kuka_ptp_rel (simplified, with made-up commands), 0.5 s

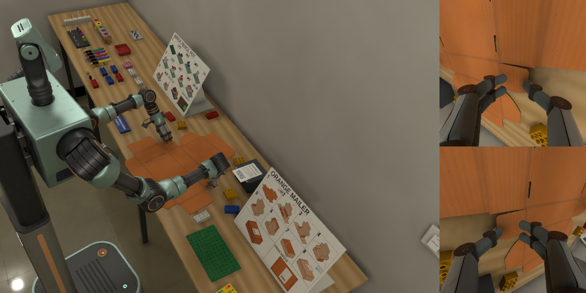R joints 28 4 64 31 -85 -94, 596 -162 798, 13 46 -88, -6 89 46, 26, tips 0 -26 147, 12 18 147, -12 18 147. L joints 28 3 64 31 -85 -94, 595 158 797, 12 -46 -88, 7 89 -46, 26, tips 0 25 147, 12 -18 147, -12 -18 147. Torso joints 744. Base. Camera -194 -1079 2158, 49 53 -69, 77 -63 6

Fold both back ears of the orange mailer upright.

R: PTP_REL {A1 0.17, A2 -2.27, A3 5.05, A4 -2.25, A5 -4.16, A6 3.44}
R: GRIP(10.2)
R: SET_thumb({thumb_x 0.0, thumb_y 6.0, thumb_z -2.5})
L: PTP_REL {A1 0.19, A2 -2.25, A3 5.06, A4 -2.23, A5 -4.18, A6 3.44}
L: GRIP(9.9)
L: SET_thumb({thumb_x 0.0, thumb_y -6.2, thumb_z -2.1})
